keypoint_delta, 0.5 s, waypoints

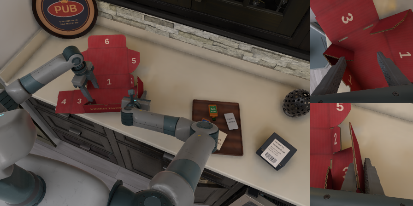R -69 1100 729, 18 55 82, 98 -2 -20, 13. L -317 1070 713, 13 99 -5, 25 2 97, 73. Base. Camera 1151, 0 85 52, 100 1 0

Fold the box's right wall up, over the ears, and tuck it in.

R496468477474502503512503498 L496508499502499503502502503 B500501501
